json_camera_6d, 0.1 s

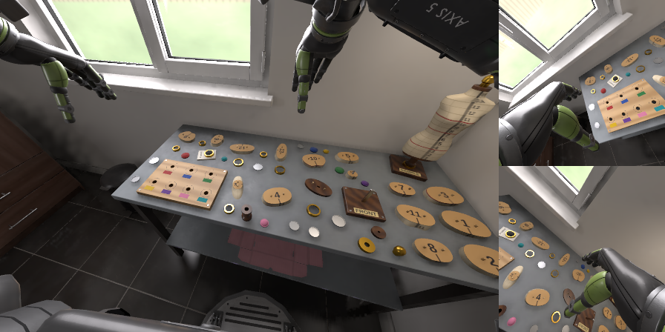R 115 -161 382, 0 71 70, 13 -70 71, 96, tips 15 -12 123, 21 106 124, 4 106 125, -13 107 122, -28 104 102. L -363 -141 382, 0 71 70, -13 70 -71, 96, tips 15 12 123, 21 -106 124, 4 -106 125, -13 -107 122, -28 -104 102. Base. Head 7 45. Camera 530, 0 -71 -70
{"right": {"position": [0.115, -0.161, 0.382], "rotation": [-0.992, -0.090, 0.090, 0.127, -0.696, 0.707], "gripper": 0.096, "thumb": [0.015, -0.012, 0.123], "index": [0.021, 0.106, 0.124], "middle": [0.004, 0.106, 0.125], "ring": [-0.013, 0.107, 0.122], "little": [-0.028, 0.104, 0.102]}, "left": {"position": [-0.363, -0.141, 0.382], "rotation": [0.992, 0.089, -0.091, -0.127, 0.697, -0.706], "gripper": 0.096, "thumb": [0.015, 0.012, 0.123], "index": [0.021, -0.106, 0.124], "middle": [0.004, -0.106, 0.125], "ring": [-0.013, -0.107, 0.122], "little": [-0.028, -0.104, 0.102]}, "base": [0.000, 0.000, 0.000], "head": [0.128, 0.779]}

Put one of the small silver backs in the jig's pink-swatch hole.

{"right": {"position": [0.115, -0.161, 0.382], "rotation": [-0.992, -0.090, 0.090, 0.128, -0.696, 0.707], "gripper": 0.096, "thumb": [0.015, -0.012, 0.123], "index": [0.021, 0.106, 0.124], "middle": [0.004, 0.106, 0.125], "ring": [-0.013, 0.107, 0.122], "little": [-0.028, 0.104, 0.102]}, "left": {"position": [-0.362, -0.141, 0.383], "rotation": [0.992, 0.089, -0.090, -0.127, 0.696, -0.706], "gripper": 0.096, "thumb": [0.015, 0.012, 0.123], "index": [0.021, -0.106, 0.124], "middle": [0.004, -0.106, 0.125], "ring": [-0.013, -0.107, 0.122], "little": [-0.028, -0.104, 0.102]}, "base": [-0.004, 0.045, -0.017], "head": [0.128, 0.779]}
